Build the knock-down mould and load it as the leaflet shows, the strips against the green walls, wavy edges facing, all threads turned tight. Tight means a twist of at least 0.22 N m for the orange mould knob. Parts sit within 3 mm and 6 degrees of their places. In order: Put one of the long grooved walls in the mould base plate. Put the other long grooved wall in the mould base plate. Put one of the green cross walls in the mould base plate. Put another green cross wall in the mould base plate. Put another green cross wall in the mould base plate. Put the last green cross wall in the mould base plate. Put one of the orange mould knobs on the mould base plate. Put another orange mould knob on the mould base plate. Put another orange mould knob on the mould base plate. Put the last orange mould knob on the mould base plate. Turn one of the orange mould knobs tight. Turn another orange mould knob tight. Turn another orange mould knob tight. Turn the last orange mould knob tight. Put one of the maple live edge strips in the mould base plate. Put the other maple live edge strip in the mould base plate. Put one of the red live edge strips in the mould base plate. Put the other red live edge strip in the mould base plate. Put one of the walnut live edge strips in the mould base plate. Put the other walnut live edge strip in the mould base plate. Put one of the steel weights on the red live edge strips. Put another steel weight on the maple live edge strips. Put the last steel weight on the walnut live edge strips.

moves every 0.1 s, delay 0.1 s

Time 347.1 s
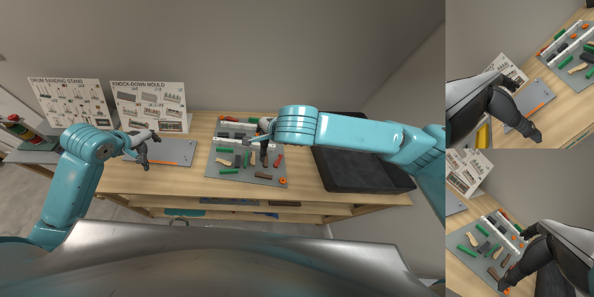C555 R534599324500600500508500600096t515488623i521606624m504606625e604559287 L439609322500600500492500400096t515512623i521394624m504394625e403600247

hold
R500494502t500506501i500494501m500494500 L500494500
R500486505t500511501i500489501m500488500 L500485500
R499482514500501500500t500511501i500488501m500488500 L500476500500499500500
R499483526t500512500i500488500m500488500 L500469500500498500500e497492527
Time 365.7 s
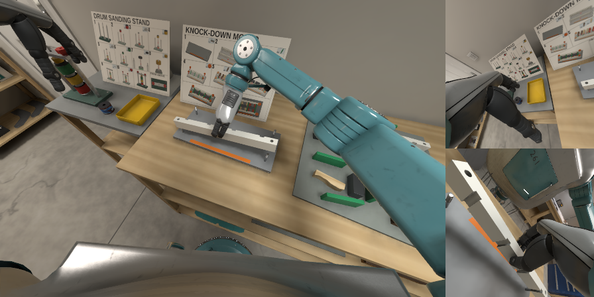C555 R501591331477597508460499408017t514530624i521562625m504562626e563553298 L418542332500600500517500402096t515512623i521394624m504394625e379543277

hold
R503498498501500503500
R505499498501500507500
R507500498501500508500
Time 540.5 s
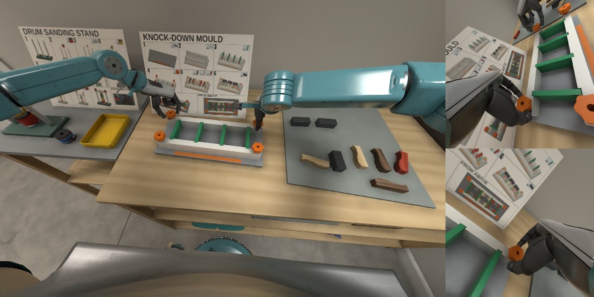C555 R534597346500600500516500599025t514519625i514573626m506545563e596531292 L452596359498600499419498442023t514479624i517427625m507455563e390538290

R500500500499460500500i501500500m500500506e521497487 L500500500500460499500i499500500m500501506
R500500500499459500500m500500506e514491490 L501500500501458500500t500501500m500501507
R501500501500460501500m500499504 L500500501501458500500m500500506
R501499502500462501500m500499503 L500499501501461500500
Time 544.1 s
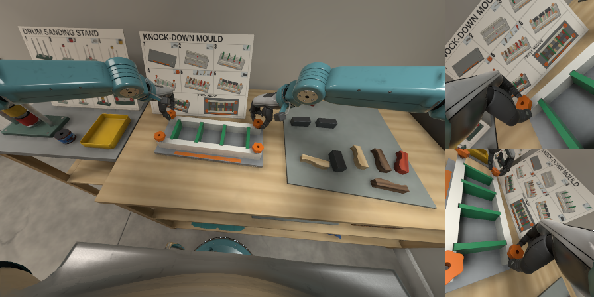C555 R534597346501600499448501585017t514525624i515569625m506544563e606531286 L452596358499600500476499403016t516475624i514431625m506456564e391530291

R499499500501538500500t504519495i502481494 L500500500500537499500t501480494i504522493m500499499
R500499500500537500500t504520495i503480494e478501513 L500500500500536500500t501477493i505525492
R500500500500537500500 L500499500500536500500t501474491i505527490e503518503
R500500500500540500500 L500499500500540500500t501473491i504528490e509529508
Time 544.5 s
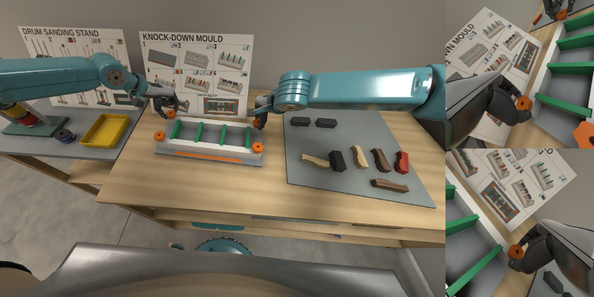C555 R534597346501600500499500600017t515525624i515569625m506545563e599531290 L452597359499600500430499429017t516475624i516431625m506455563e389531289

R499500500500544499500 L501499499500544500500t502471490i503529489e518534515
R499500500500549499500 L500500499500548500500
R500500500500553499500e455509514 L500500499500553500500t505471490
R500500499500545499500t505521494 L501499499500546500500
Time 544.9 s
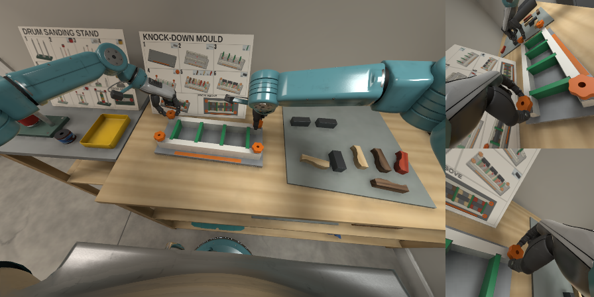C555 R535597346500600500558500581017t514524624i516568625m506545563e585533296 L452597359500600500401500484016t511474624i521432625m506455563e396543295

R500500499500525499500 L501499498500525500500t509472490
hold
Lt510473491i497526490
Lt511473491i497525490
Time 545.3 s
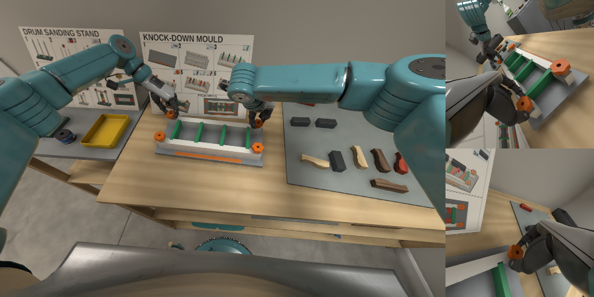C555 R535597346501600501586499551017t513524624i516568625m506545563e576535299 L452597359501600500403501525016t511475624i522433625m506455563e408544302

R500499500499500500500t503512497i501489497 L499499499500499502500t506484496i499515495
R499499500499497501500t500501500i500499500 L499499499500496502500t497497499i505503500
R499499500499487501500t500499500i500501500 L499499499500486502500t496500499i506500500
R499499500499470501500t500499500i500501500 L499500499500469502500t497500499i504499500
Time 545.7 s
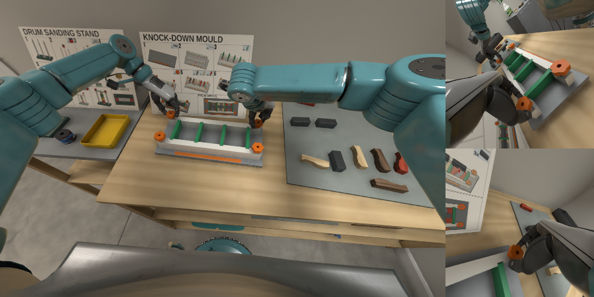C555 R534597346500600500585499553018t513523624i515569625m506545563e576535299 L452597359500600500403500523019t514476624i517432625m506455563e407544301

R500499499499457500500t500499500i500501500e536490490 L498500499501456501500t499500500i501498500
R500500499500453500500t500498500i501502500 L498500499501452501500t500501500i501498500
R500500499500453501500t500497500i501503500 L499499500501452500500t500502500i502498500
R500500500499456501500e535496483 L499499501502455500500e479485483
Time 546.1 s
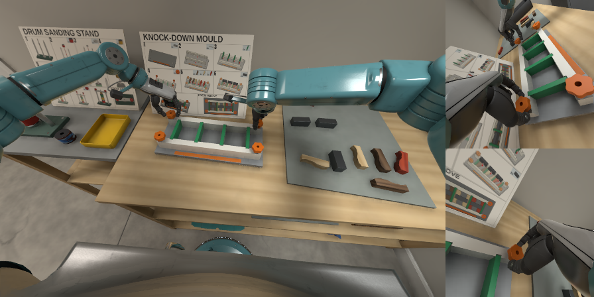C555 R534596346500600500545500589022t513521624i515572626m506545563e589532295 L452597358498600499405497470021t510478624i521428625m506455563e394543293

R501500500500459500500i500501500m500499503 L500500500502458500500i502500500
R500500500500460501500t501500500i499500500m500500506 L500500499501459499500
R500501500499459501500m500500506e522496486 L500500499501458499500
R501501500499457501500t501500500m500500506e514491490 L500499500501457500500
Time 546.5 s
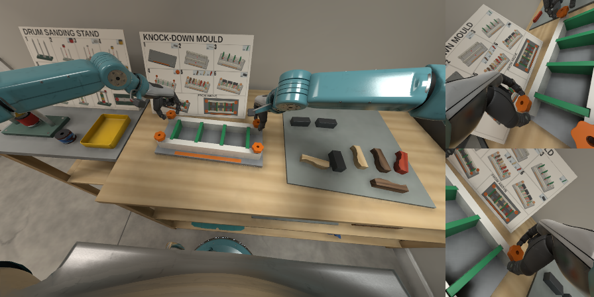C555 R534597346501600500484501599024t514519624i516574625m506544566e602531289 L452597358498600499441498419023t510479624i524427625m506455563e388538288

R501500501500459501500m500499505 L500499501502459500500i499501500
R501499502500463501500t501500500m500499504 L500499501502462500500i499502500
R500500501500465501500m500500502 L500500500501464500500
R500500501500464500500m500500501e498526502 L500500500500463500500i499501500
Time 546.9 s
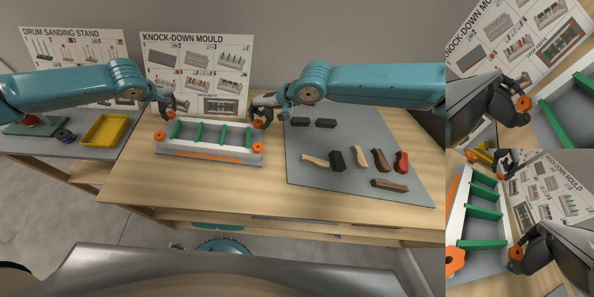C555 R534597346501600499432501573024t515519624i515574625m506543573e606529286 L452596358498600500496500400023t510479623i523428626m506455563e392538292

R500500501500460500500e492539505 L500501500500460500500
R500500500500457501500e482538510 L500500500501457500500
R500501500500452501500 L500500500501453500500
R500501500501447500500 L501500500500448500500
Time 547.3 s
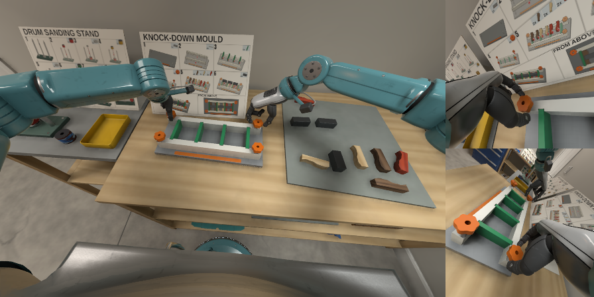C555 R534597346500600499403500524024t515519624i515574625m506543574e602543288 L451597358499600500552500414023t510479623i522428626m506455563e402540299

R499501500501446500500 L501501499499447501500t502502500i497499500m500501505e546499520
R499501501500449499500 L501501499500449501500t503502501i496499500m500501506e545486517
R499499500500461499500 L500499500501461501500t503501501i496499500m500500506e534484511
R499498499501480499500 L500499500500481500500t502500501i496499500m500500506
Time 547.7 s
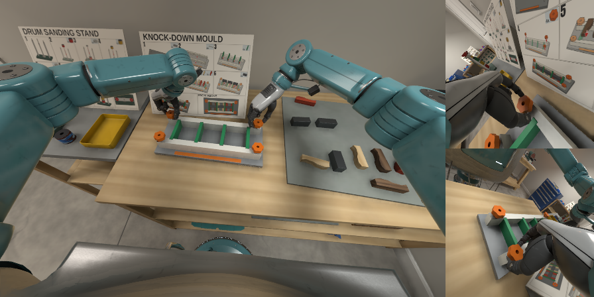C555 R534597346499600499413498451024t515519624i515574625m506543574e580545297 L452597358499600500596501473024t512481624i520428626m506456567e420539307

L500499500500495500500t502499500i497499500m500501505
Li498499500m500501504
L500500500
Rt500505500i500495500 L500501500t501495500i500505500
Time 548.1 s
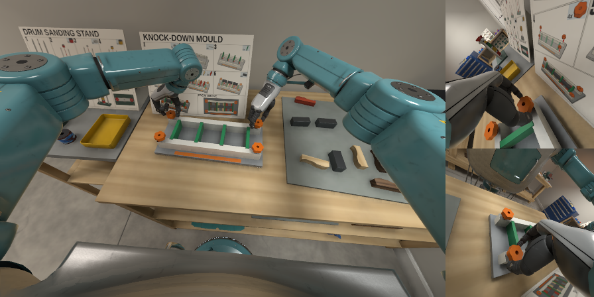C555 R534597346499600499423499437024t515519624i515574625m506543574e573544299 L452596358499600500599501490024t515480624i516427626m506457573e424537308

R501500501500501498500 L500501501500501499500i500505500e499496500
R501501501t500505500i500494500 L500501501500502499500t500499500i499506500e499494500
R500501500500501499500t501507498i501493498 L500501501t501491498i501509498e500494500
R500501500501512500500t502521494i503478493m500500498 L500501501500513500500t502478494i503521493m500500497e492492498
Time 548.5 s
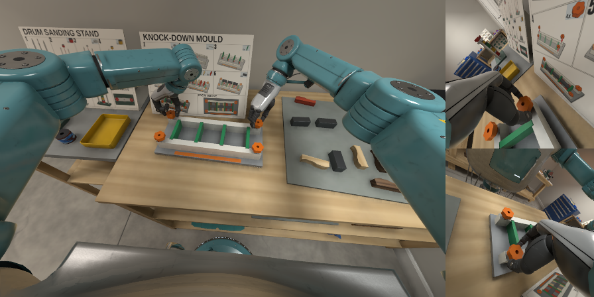C555 R534597346501600499422500437019t515523625i515571626m506543574e573544299 L452597358499600500599501489020t515478624i515430626m506457574e424536308

R501501501501532500500t503534487i505467486m500500497 L500500501500534500500t504467489i505529488
R501500501501547500500t504537486i505465485m500500497 L500500501500550500500t504467488i505530487m500500497
R501499500500554500500t505536486m500500497e559499476 L500500501500557499500t505465488i504532487m500500497
R501499500501554501500m500500497 L501500501500557499500t507465487m500500497
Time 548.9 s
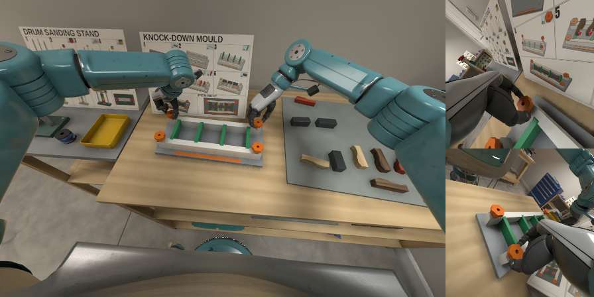C555 R534597347502600500404502472016t513525624i517568625m506543571e588546295 L452597358499600500586501449016t513476624i518433625m506457571e415533305

R501499500501549501500t507533488i503469487m500500497 L501500500500552500500t506467488i505530488m500500497
R501500500501545501500t507529490i502472489m500500497e526485485 L501500500500547500500t504472491i505526491m500500497
R500500501501543501500t507525492i502477492m500500497 L501500501500545499500t502479494i503521493m500500497
R500499500501541501500t505521494i503481494m500500497 L502500500499544499500t503481495i500520494m500500497
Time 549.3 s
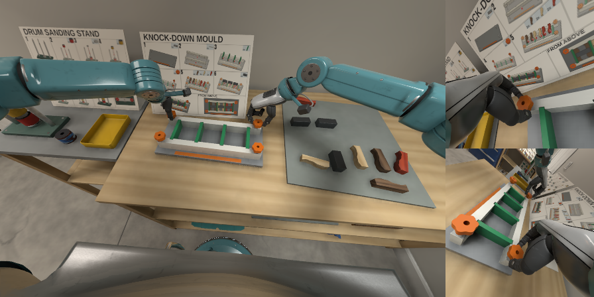C555 R534597346503600500410503543016t514524624i515568625m506543567e605541287 L452597359499600500526500404016t514475624i518432625m506457567e398531296

R500499499500540501500t504519495i502483495m500500497e503496498 L502500500499542500500t504482495i501518494
R500500500500538501500t503517496i503484496m500501498 L501500499500540500500t504483496i503518495m500499498
R500500500501537501500 L501501499500538499500t503484496i503517495e492496492
R499499500501536501500t503521494i503481494m500502499 L501501499499538499500t503481495i503521494m500499499
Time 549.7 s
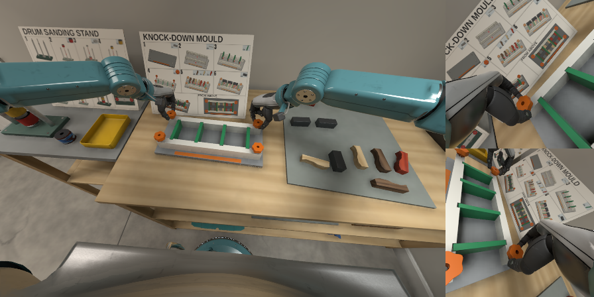C555 R535597346502600499448502585017t515524624i515568625m506544564e607539285 L452597359499600500466499406017t515475624i515431625m506456564e390532289

R499500500501535500500t504523493i503479493 L502500499499537499500t502480494i503522493
R499500500500535500500t504524493i503478493 L502500499500536500500t503479494i504523493
R500499500500535500500t504526492i503477492e477501514 L502500499500536500500e507525507
R500500500500539500500t505527491i503476491 L502500499499541500500t503479494e515535512
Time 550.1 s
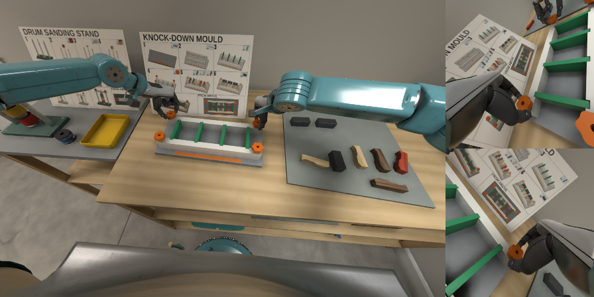C555 R535597346501600500497500600018t514524624i516568625m506545563e601540289 L452597359499600501423500437017t515475624i515431625m506455563e390534290

R499500500500546499500 L501500498498549500500
R500500500500552499500t505526492i504477492 L501501498498555500500
R500500500500553499500e453502515 L501501498499556500500
R499500500500546499500t505525492i504478493e458491512 L500500497499549500500
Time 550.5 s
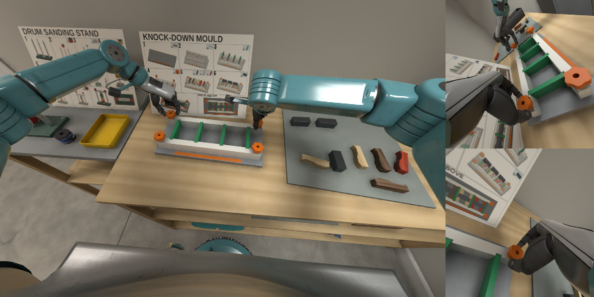C555 R534597346500600500557500582018t514524624i515567625m506545563e587542296 L452597359499600500400500499017t515475624i516431625m506455563e400544298

R499499500501527499500 L500500497499529501500
Rt506524493i503479493 L500500497499510501500
Rt507523493i503480493 Lt503479494i502521493
Ri503480494
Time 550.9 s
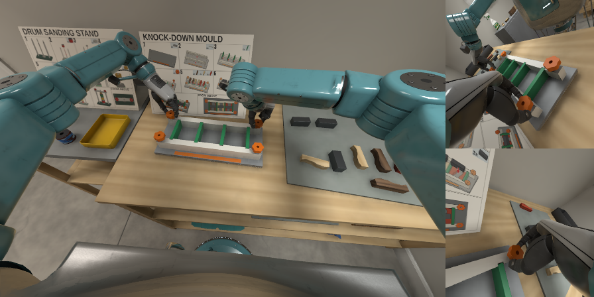C555 R534597346501600501586499551018t513524624i515568625m506545563e576540299 L452597359501600501410500543017t514476624i516432625m506455563e416544305

Rt504515496i502487496 L499500498499499501500t503486497i502514497
R499499500499497501500t501504499i500497499e501493500 L499500497499496502500t501497500i501503500
R499499500498489501500t499499500i499501500e507486499 L498500497499488502500t500501500i501499500
R499499500499473501500t500499500i500501500 L498500497499471501500t501501500i501499500
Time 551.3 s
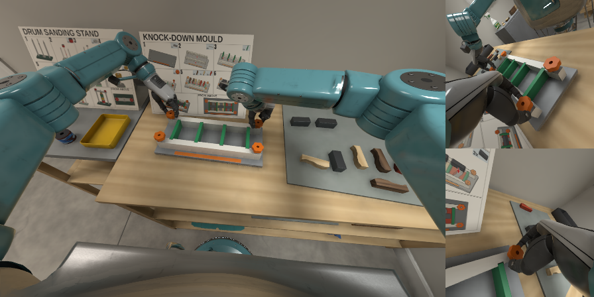C555 R534597346501600501585499552019t513523624i515569625m506545563e576539299 L452597359500600500409500542019t513477624i515431626m506455563e415544305

R499500499499458500500t500498500i500501500 L498501498500455501500t502501500i501498500
R500500499499452500500t500498500i500501500 L498500499500448501500t501502500i500498500
R500500499499451500500t500497500i500502500 L499500500501448500500t500503500i500498500
R500500500500455501500e537496483 L499500500501451499500i500499500
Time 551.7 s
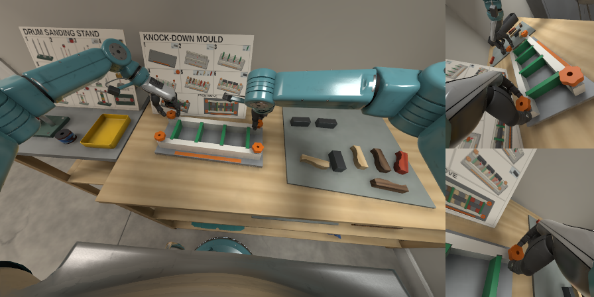C555 R534597346501600499548500588022t513521624i515571625m506545563e589536296 L452597358498600499401498488022t514478624i516427626m506455563e398544296

R500500500500459501500 L500500499501455499500
R500500500500461501500t501500500m500499505 L500499499501458499500
R501500500500462501500m500499506 L500500499501459500500i500501499
R501500500499462501500t501500500i500501500m500500506e516496489 L500500500501459500500
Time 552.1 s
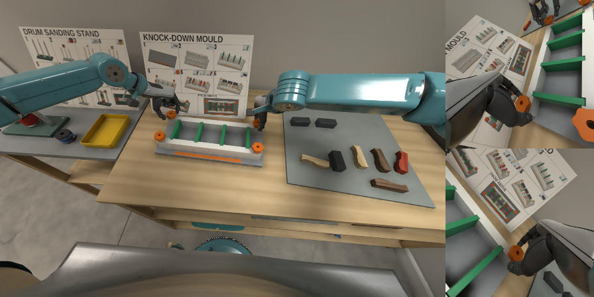C555 R534597346501600500486501599025t513519624i515573625m506545564e602535289 L452597358498600499430498429025t514481624i516426626m506455563e388541288

R500500501499462501500t501500500m500500506 L500500500501459500500
R500500501500462501500m500499505 L500500501501459500500
R501500501500463500500m500499504 L500500500501460500500
R501500501500462500500 L500499500501460500500i500502500
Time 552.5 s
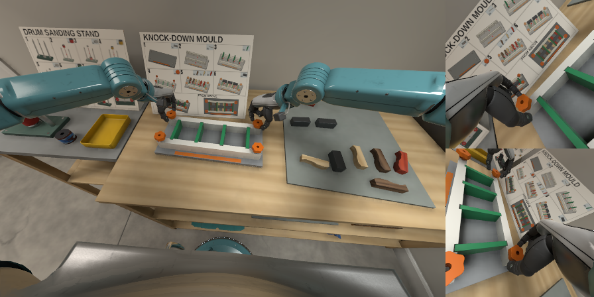C555 R534597346500600499436501577024t514519624i515574625m506544572e607534286 L452597358498600499482499402025t514481624i516426625m506455563e390541290

R499500501500460500500e491524506 L500500500500457500500
R499500500500457501500 L500501500500455500500e531503522
R500501500500453501500 L500500500500451500500i500500501
R500500500500448500500 L500499500500446501500
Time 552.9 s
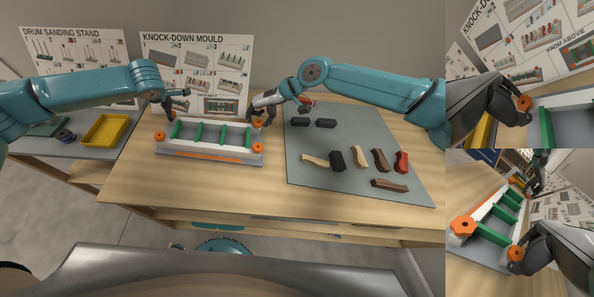C555 R534597346501600499404501529024t515519624i515574625m507543574e603541288 L452597358499600499542500409025t514481624i516427625m506455563e400542297

R499501499500446500500 L501501499500444501500t501500500i500499500m500501504e548499523
R499501500500448500500 L501502499500445501500m500502507e547485520
R499500500500456500500 L500500499500453501500m500502507e540480515
R500499499500475499500 L500498499500473501500i499500500m500500506
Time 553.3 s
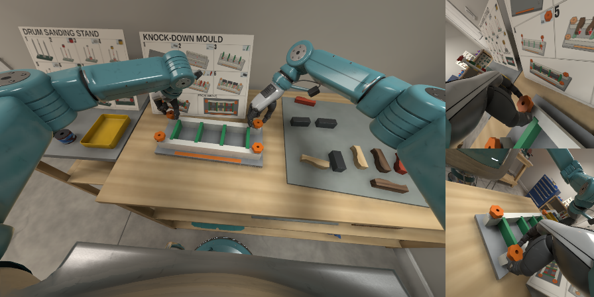C555 R534597346499600499410499456024t515519624i515574625m507543574e582545297 L452597358499600499594500467024t514481624i516427625m506457567e418541306

R500499499501491498500 Lm500499504
R501500500 L501500500m500499503
hold
Rt500503500i500496500 Lt501496500i500504500m500500501
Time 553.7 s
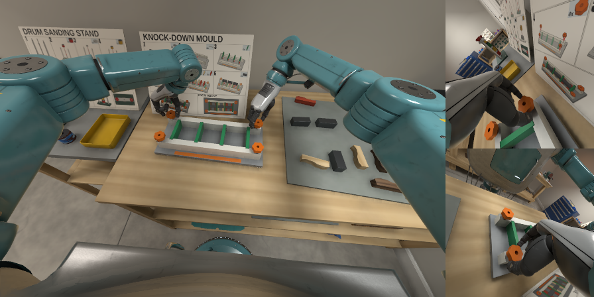C555 R534597346500600499423499436024t515519624i515574625m507543574e573544299 L452597358499600499599501490024t514481624i515426625m506457573e424538308

R501501501500501499500t500504500i500495500 L501500502501501499500t501495500i500505500e500495500
Rt500504500 L501500502501502498500t500495500i500505500e499492500
R501500500500502500500t500503500i500498500 Lt500499500i500502500e499493500
R501500500501508500500t501500500i501498500 L500500501500508500500t501487497i502514496m500500499
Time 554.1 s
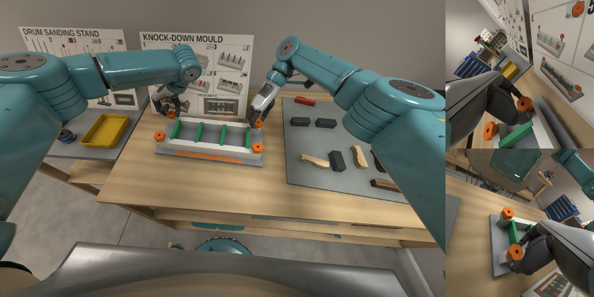C555 R534597346501600500422500437020t515522624i515571625m507543574e573544299 L452597358500600500599500488020t515477625i515430626m506457574e424537308

R501501501501525500500t502512498i502486497m500500498 L500500501500527500500t503473491i504527490m500500497e480491495
R501500500500543500500t502521494i503477493m500500497 L500500501500546500500t504466487i505533486
R501500500500553500500t503529491i504470489m500500497e560499477 L500500500500556500500i505531488m500500497
R501500500500554501500t504531489i505468487m500500497 L500500501500557500500t503467488i505532487m500500497
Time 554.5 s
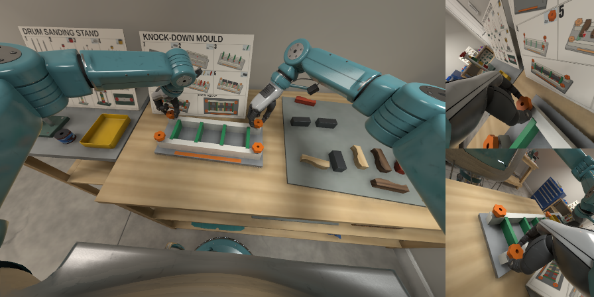C555 R534597346502600500406502467017t514525624i515569625m507544572e587545295 L452597358500600500589500454016t515475624i516432625m507457571e416533306

R500499500501550501500t505533487i507466485m500500497e540485479 L500500501500553499500t504468488m500500497
R501499501501545501500i506467486m500500497 L500500501500548499500t505470489i502530488m500500497
R500499500501542501500t504529489i505471488m500500497e517477490 L500500500500544499500t504474492i504525492m500500497
R500499500500539501500t503526491i505473490m500500497 L501500500500541499500t503477493i501522493m500500497
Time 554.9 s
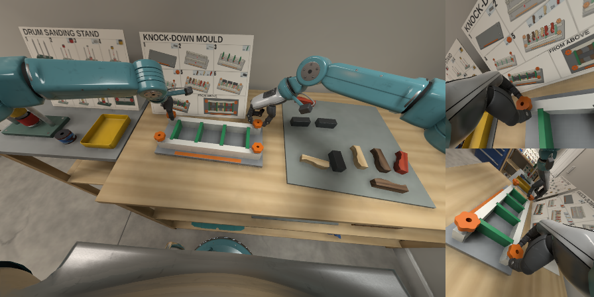C555 R534597347502600500407502538016t515525624i515568625m507544568e604540287 L452597359500600500531500405016t515475624i517432625m507457568e399532297

R500499499500537501500t503524492i504476491m500500497e503478498 L502500500500539499500t505478493m500500497
R500499499500536501500t503522494i503478493m500500497 L501500500500538500500t505480494i500521493m500499498
R499500499500535501500t504521494i502479493m500501498 L500500500500538500500t504482495i503519495m500499498
R500499500500535500500m500501498 L500500500500537500500t502483496i503517495m500499499
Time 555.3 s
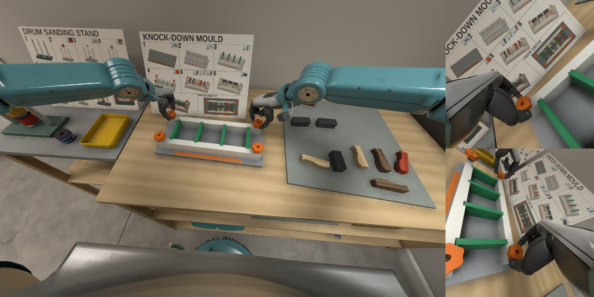C555 R535597346501600500441501581016t513525624i516568625m507544564e606531286 L452597358500600500474500404016t516475624i515432625m507456564e390532290

R500499500500535500500t505520495e488499508 L501500500500536499500t501483496m500499499
R499499500501534500500t505522494i502478493 L501500500500536499500t500483496
R499499500501534500500t505523493i502477492 L501500500500537500500e505518504
R499500500500535500500 L501500499500538500500t500480495i503518495e510528508
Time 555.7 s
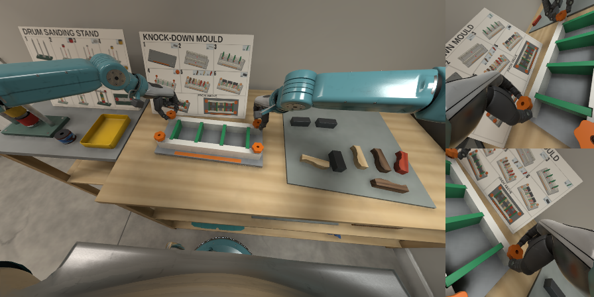C555 R535597346501600500487500599017t513524624i516568625m507545563e601532289 L452597359500600500428500430018t517476624i515432625m507455563e389534289

R500500500500541499500i504478493 L501500499500543500500e519531514
R500500500500548499500t505524493e460503518 L500500499500551500500
R500500500500551499500 L500500499500554500500
R500499501500550500500 L501500500501553500500t501482495
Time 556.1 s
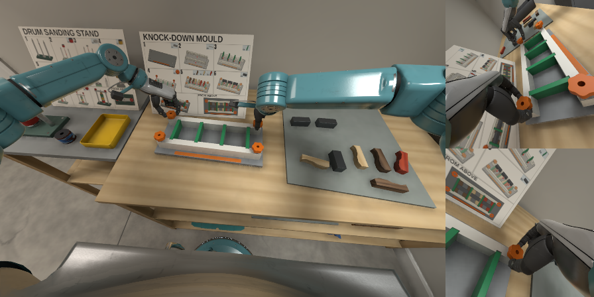C555 R535597346500600500544500590017t514524624i515568625m507545563e589533295 L452597359500600500401500486017t516475624i515431625m507455563e397544295

R499500500500543500500e463508510 L501500500501545500500t501483495i503518495
R499500500500525499500 L501500499500526501500t501484495i503517495
hold
Rt507523493i502479493 L499500500500502502500t501481495i502517495
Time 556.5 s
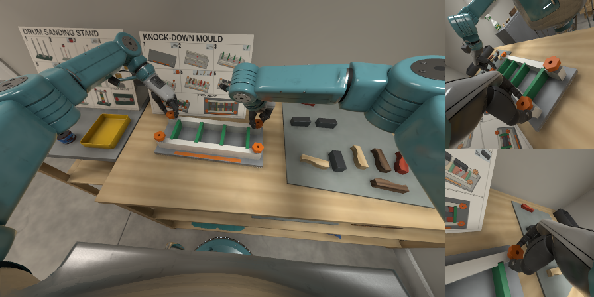C555 R534597346500600500586500552017t513524624i516568625m507545563e576535299 L453597358502600500411501545018t516477624i516433625m507455563e416545305

Lt502475493i503521493
Lt502472491i503524491
Rt504515497i502487497 L499500500500499501500t501482495i502516495
R499499501499498500500t501503499i501497499 L498499500501496501500t500496499i500504499
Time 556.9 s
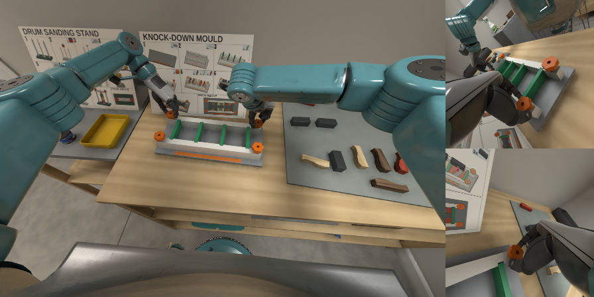C555 R535597346501600500586499551017t514524624i515568625m507545563e575536299 L453597359501600500412501547018t515476624i515433625m507455563e417544306

R499498501499490501500t500499500i500501500 L498499500501488502500t501501500i501499500
R499499500499473501500t500499500i500501500 L498499500500470501500t501502500i501499500
R500499500499458500500t500499500i500501500 L498499500500454500500t501502500i501499500e448500473
R500500499500452500500t499498500i500502500 L498500500501447500500t501503500i500499500
